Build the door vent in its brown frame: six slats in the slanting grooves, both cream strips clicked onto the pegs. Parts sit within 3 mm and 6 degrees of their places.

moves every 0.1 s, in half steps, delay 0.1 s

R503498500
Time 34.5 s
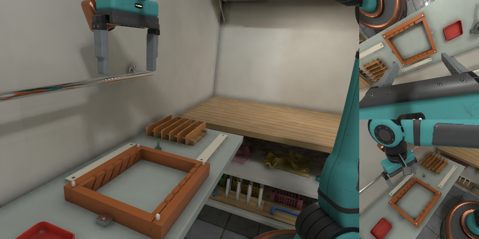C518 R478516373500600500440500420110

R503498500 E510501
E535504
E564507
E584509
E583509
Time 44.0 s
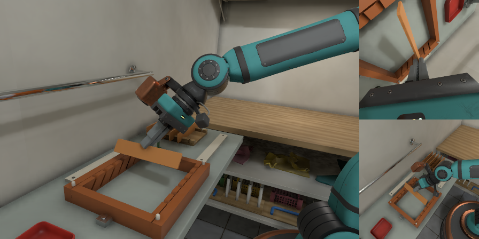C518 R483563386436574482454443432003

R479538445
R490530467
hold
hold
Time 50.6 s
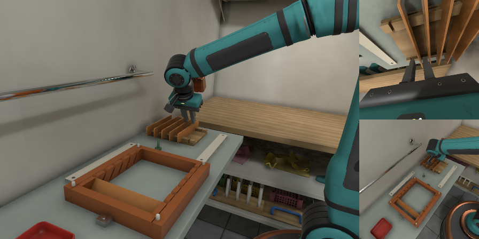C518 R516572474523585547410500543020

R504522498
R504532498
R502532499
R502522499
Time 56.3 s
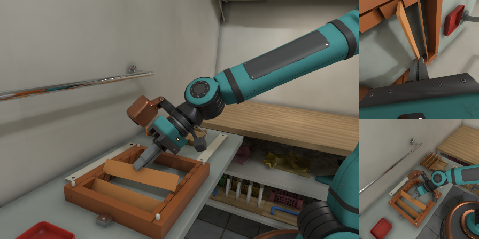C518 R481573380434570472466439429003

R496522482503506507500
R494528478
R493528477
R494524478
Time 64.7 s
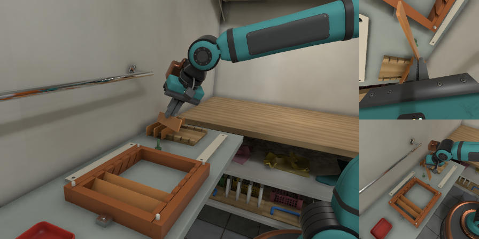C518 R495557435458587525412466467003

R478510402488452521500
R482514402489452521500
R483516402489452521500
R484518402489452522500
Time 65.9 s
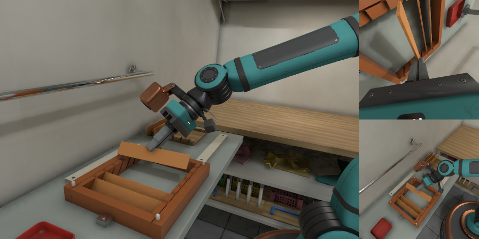C518 R486567392434570473465439429003

hold
hold
hold
hold
hold
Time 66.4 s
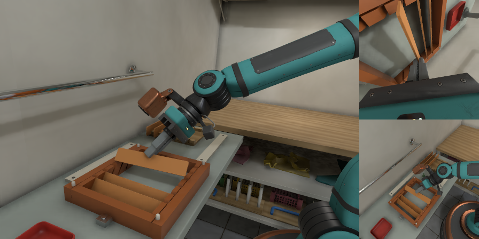C518 R486569390434569472466438429003

R498504496
R496510491502500499500
R494516487
R493518486
R494514487
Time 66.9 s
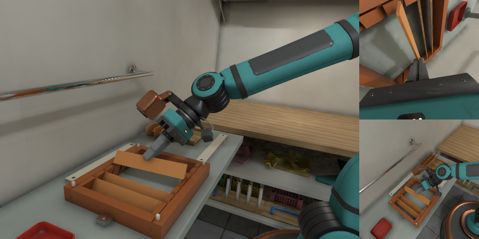C518 R485571389434570472466439429003

R495512489501502502500
R497512488503504505500
R498516486503506507500
R496522482503506507500
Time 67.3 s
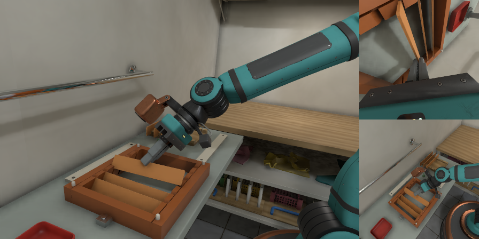C518 R484574387433569473466439429003

R494526478
R494528478
R494526478
hold
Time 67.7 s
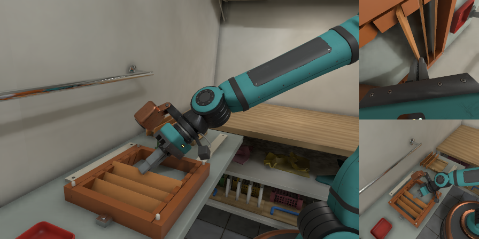C518 R483578384431568476465439429003

R498506492501500502500
R501500497
hold
hold
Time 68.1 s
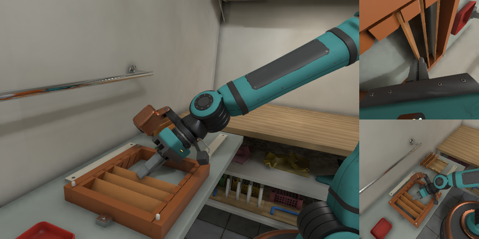C518 R482580383430568476466439428003

hold
R502498499500500500517
hold
hold
hold
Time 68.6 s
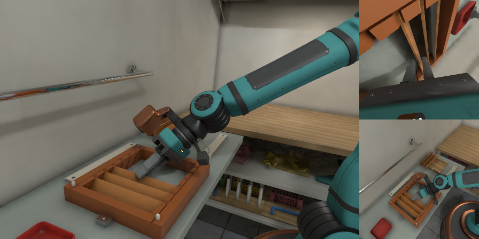C518 R482580383430568476466439428020

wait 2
R506484508
R511470519
R517450536501498502500
R523442549504492503500
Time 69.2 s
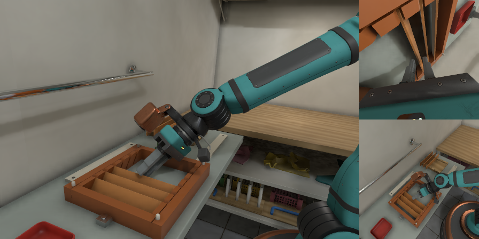C518 R483578384430568476466439428020

R526448563509480505500
R526460572514470507500
R527474580518462508500
R525480584520458508500
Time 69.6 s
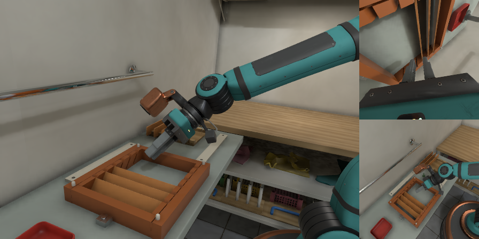C518 R486571393431567473473441424020

R529484589521456509500
R529488592522456508500
R530490593521454509500
R528492595523454509500
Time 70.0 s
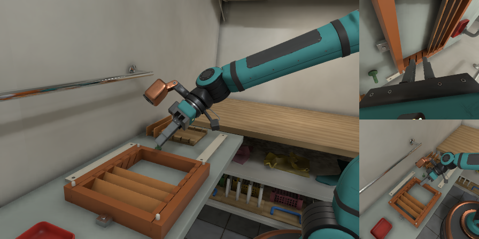C518 R491568408436568463498451413020

R529496596522454508500
R528494599521456508500
R530496598521456507500
R528496598521456507500
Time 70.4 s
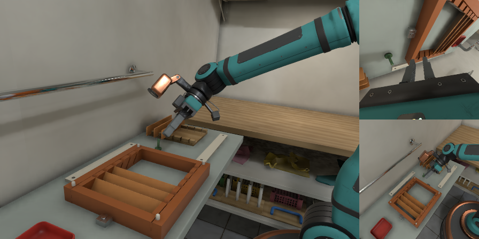C518 R495567424443570456522462410020

R526498599521454508500
R524498600521454507500
R523498601523454508500
R520498599521454506500
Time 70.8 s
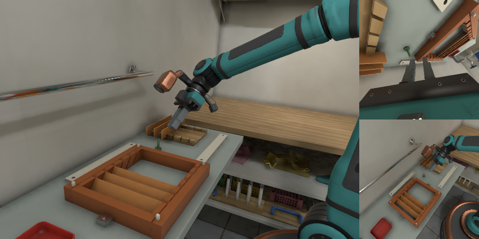C518 R499567440451572451546474415020

R517496598521454508500
R512496597522454507500
R506494598522456507500
R500492595522456506500
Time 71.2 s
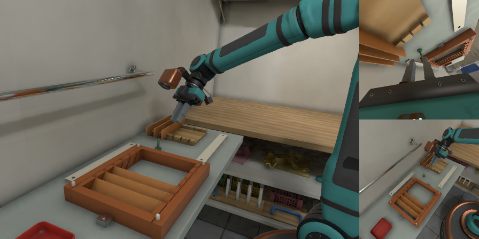C518 R502566455461576449567486427020

R496492591521454504500
R492496586522454504500
R492504576521458504500
R494514561518464505500
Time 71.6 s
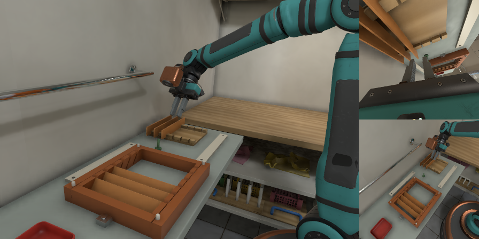C518 R501566470471581450583496445020

R495530538513474502500
R499540519507486501500
R498532505
hold
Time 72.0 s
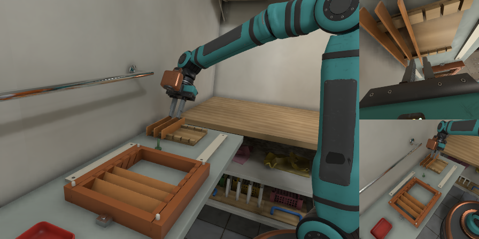C518 R500570477477584452590500457020

hold
hold
hold
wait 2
R504510498
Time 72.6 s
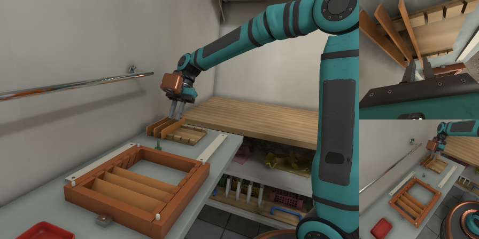C518 R500572477477585452590500457020

R505522497
R505532496
R503532496
R501522497
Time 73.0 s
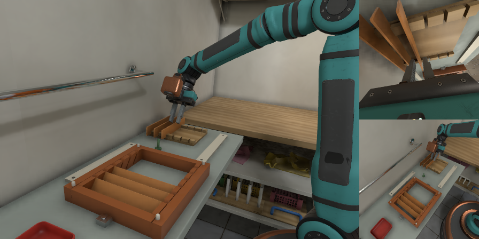C518 R501575477477584452590500457020

hold
hold
R502498499500500500480
hold
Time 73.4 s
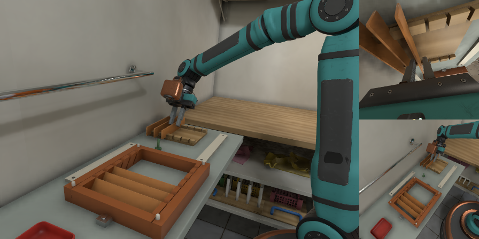C518 R501578476477585452590500457020

hold
hold
hold
hold
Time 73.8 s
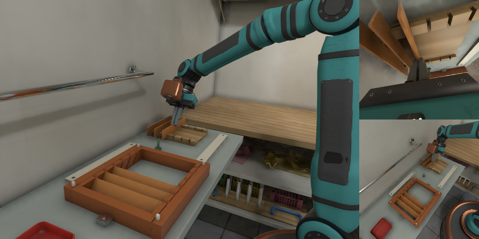C518 R501578477477584452590500457003

hold
hold
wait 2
R499480498
R501460497
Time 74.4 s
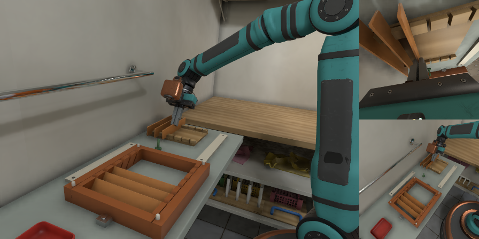C518 R501578477477584452590500457003

R502424499
R505402496498502501500
R510408480493512499500
R515432457488524497500
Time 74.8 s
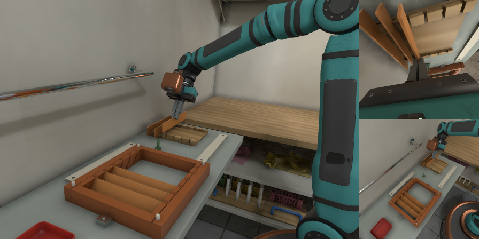C518 R501569476477584452590500457003

R520462437484536495500
R522482422481542494500
R519492416480544494500
R513498413478546493500
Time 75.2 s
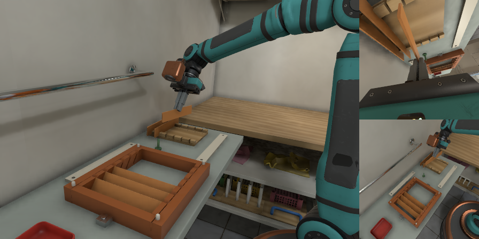C518 R503561469471581450582494443003

R503498413478546492500
R496498415478546490500
R492498414479546490500
R488498416478546492500
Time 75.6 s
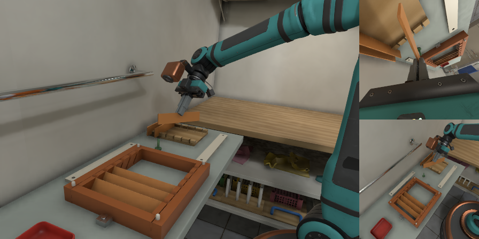C518 R504561455462577449565483426003

R486498416479546491500
R484500417479544491500
R482502415480544491500
R481502414480546490500
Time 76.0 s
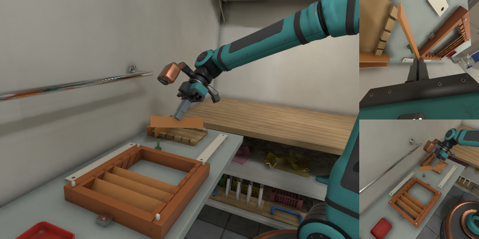C518 R502561442453573451543470415003

R480502415478546491500
R481502417478546490500
R482504418477546492500
R480504418479546492500
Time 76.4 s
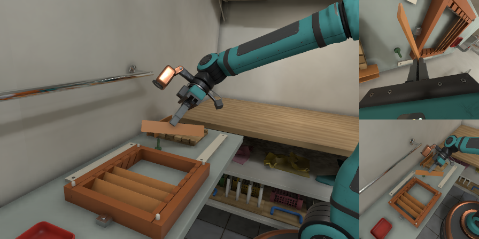C518 R499562428445571455519458411003

R481504419479546491500
R480506420481546491500
R480506420480544490500
R480508421479544491500
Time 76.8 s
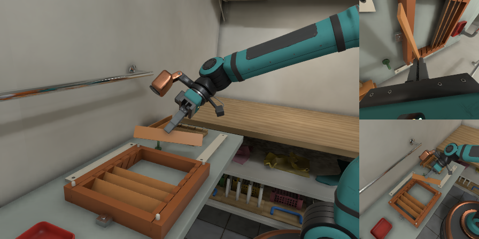C518 R495563416439569462494448415003

R481512424480542491500
R482516428482538492500
R482526441488528495500
R485530454
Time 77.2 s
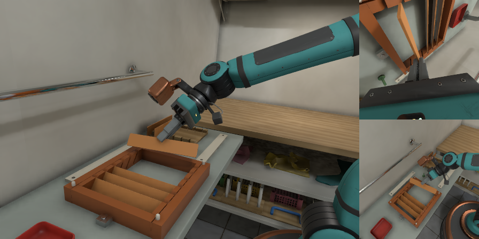C518 R492565404434569470472440425003

R490524472
hold
hold
hold
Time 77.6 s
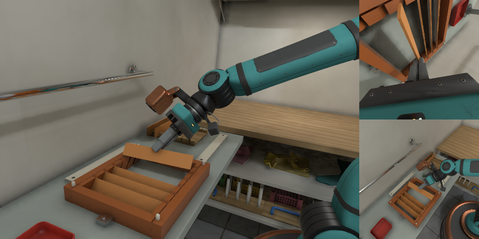C518 R489569398433569472466439429003

R502498499
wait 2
R498504496499500498500
R496510491
R494516487
R493518486
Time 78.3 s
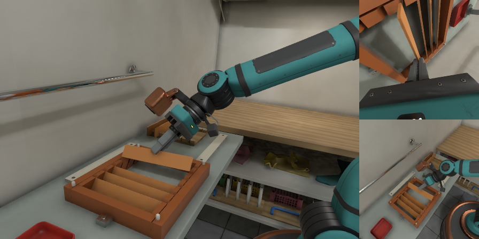C518 R489570397433569472466439429003

R494516487501500502500
R495512489502502504500
R497512488503504505500
R496516487503506507500
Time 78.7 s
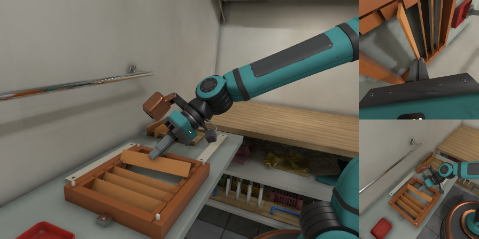C518 R488573395433569473466439429003

R493524481
R491528478503504505500
R491528477
R492526479
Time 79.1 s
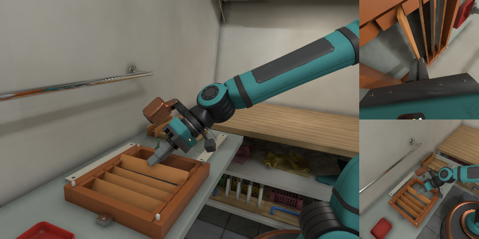C518 R487577392430567476466439429003

hold
hold
hold
hold
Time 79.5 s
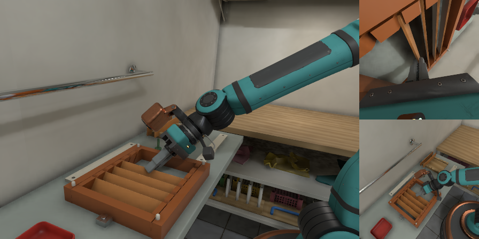C518 R486580390429567476466439429003

R500498500500500500517
hold
hold
hold
hold
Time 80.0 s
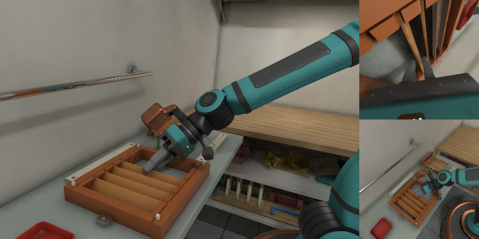C518 R486580390430567476466439429020

hold
R506486508
R511470519
R519452535501498502500
R523442547503492501500
R525448561508482503500
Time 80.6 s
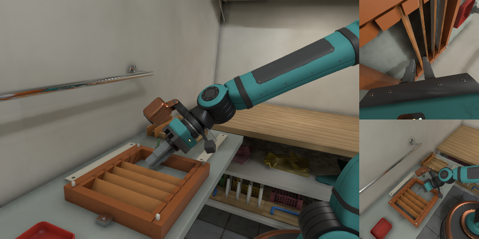C518 R487575394429567476467439429020

R524458572513470505500
R524470581518462507500
R525478587521456510500
R526484590522454510500
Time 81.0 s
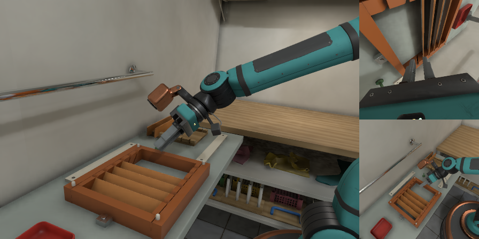C518 R491569405432567469480443420020

R526488595520454510500
R525492598521454509500
R523492599521456509500
R522496598520454508500
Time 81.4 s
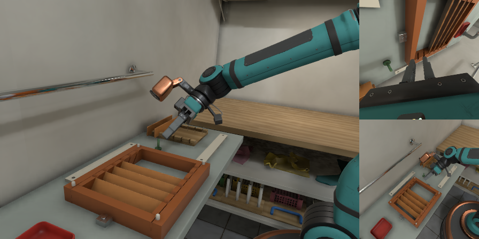C518 R495567418436567462502451413020

R522498598519454508500
R519500600521454509500
R515502600521456509500
R511504599521454508500
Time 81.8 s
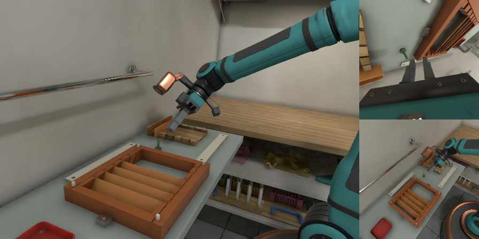C518 R498567436445569453529463412020

R507504598521454508500
R503502597521454507500
R499498594521456507500
R495496590522456506500
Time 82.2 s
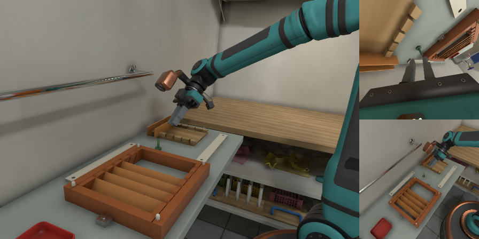C518 R499568452454572449552475418020

R489492587522456507500
R487490583522454507500
R483488581523454507500
R482490575523454505500
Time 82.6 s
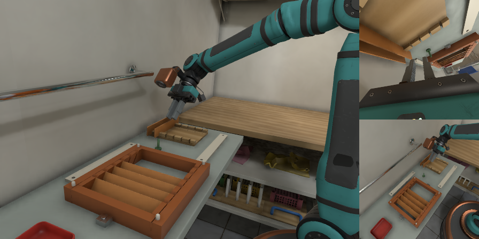C518 R497567466464577447572487431020

R481492571522456507500
R483502559521458507500
R486512549518464505500
R493528530514474503500
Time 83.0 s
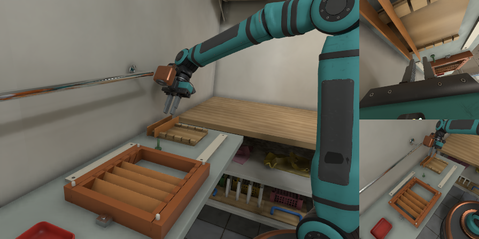C518 R494566477473582449586497450020

R497536515
R500532504
hold
hold
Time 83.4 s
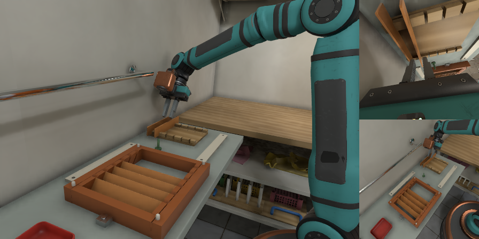C518 R494572480477584451591500457020

hold
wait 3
R501510497
R500520496
R500530496
